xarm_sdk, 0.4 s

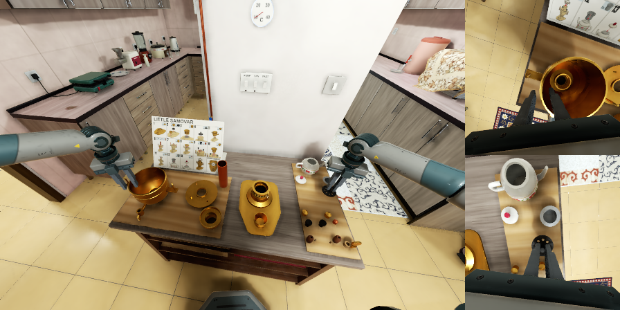R 552 -485 899, 1 0 -100, -42 -91 0, 13. L 578 435 935, 0 0 -100, 26 -96 0, 34. Camera 138 -4 1510, 73 -3 -68, -4 -100 0
right.set_servo_cartesian([552.3, -484.8, 898.7, -180.0, -0.4, -24.8])
right.set_gripper_position(84)
left.set_servo_cartesian([577.8, 435.3, 934.6, 180.0, 0.1, 15.3])
left.set_gripper_position(229)

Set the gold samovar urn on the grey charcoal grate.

right.set_servo_cartesian([561.4, -363.7, 942.5, -179.9, -0.1, -24.8])
right.set_gripper_position(0)
left.set_servo_cartesian([577.3, 435.4, 908.2, 179.9, -0.2, 15.2])
